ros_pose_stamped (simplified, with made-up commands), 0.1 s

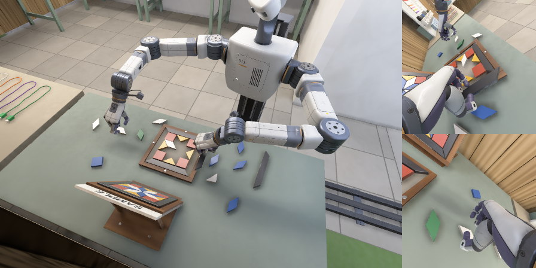R 635 -394 43, -1 0 -100, 99 13 -1, 22, tips 16 21 106, 17 73 108, 7 44 74, -10 40 66, -21 39 60. L 533 1 55, -1 0 -100, -24 97 0, 10, tips 17 -29 107, 18 -63 109, 6 -44 63, -10 -42 56, -22 -41 51. Base. Camera 972 234 786, -54 -31 -78, -53 85 3
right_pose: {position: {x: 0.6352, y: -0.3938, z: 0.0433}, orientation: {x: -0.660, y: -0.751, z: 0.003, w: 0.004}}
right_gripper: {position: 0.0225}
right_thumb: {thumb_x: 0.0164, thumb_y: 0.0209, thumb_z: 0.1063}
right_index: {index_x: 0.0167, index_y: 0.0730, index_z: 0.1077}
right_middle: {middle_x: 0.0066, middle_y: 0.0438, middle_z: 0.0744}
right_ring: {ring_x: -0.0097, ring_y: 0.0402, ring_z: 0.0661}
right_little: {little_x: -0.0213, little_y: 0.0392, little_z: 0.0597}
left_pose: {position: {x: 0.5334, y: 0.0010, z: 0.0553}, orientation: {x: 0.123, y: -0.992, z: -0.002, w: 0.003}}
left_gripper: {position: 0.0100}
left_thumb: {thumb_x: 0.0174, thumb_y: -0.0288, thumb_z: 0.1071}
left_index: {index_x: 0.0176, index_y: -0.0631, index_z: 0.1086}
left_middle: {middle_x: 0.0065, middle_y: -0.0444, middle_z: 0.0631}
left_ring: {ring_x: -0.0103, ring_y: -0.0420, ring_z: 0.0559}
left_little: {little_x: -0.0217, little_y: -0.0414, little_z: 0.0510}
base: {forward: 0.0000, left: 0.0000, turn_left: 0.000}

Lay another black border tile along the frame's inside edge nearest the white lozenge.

right_pose: {position: {x: 0.6458, y: -0.4438, z: 0.0423}, orientation: {x: -0.750, y: -0.662, z: 0.000, w: 0.000}}
right_thumb: {thumb_x: 0.0164, thumb_y: 0.0208, thumb_z: 0.1063}
right_index: {index_x: 0.0167, index_y: 0.0731, index_z: 0.1080}
right_middle: {middle_x: 0.0066, middle_y: 0.0438, middle_z: 0.0745}
right_ring: {ring_x: -0.0098, ring_y: 0.0403, ring_z: 0.0668}
right_little: {little_x: -0.0209, little_y: 0.0385, little_z: 0.0593}
left_pose: {position: {x: 0.5529, y: -0.0651, z: 0.0563}, orientation: {x: 0.121, y: -0.993, z: 0.000, w: 0.000}}
left_gripper: {position: 0.0000}
left_thumb: {thumb_x: 0.0173, thumb_y: -0.0346, thumb_z: 0.1039}
left_index: {index_x: 0.0187, index_y: -0.0554, index_z: 0.1050}
left_middle: {middle_x: 0.0065, middle_y: -0.0444, middle_z: 0.0630}
left_ring: {ring_x: -0.0105, ring_y: -0.0422, ring_z: 0.0558}
left_little: {little_x: -0.0212, little_y: -0.0414, little_z: 0.0509}
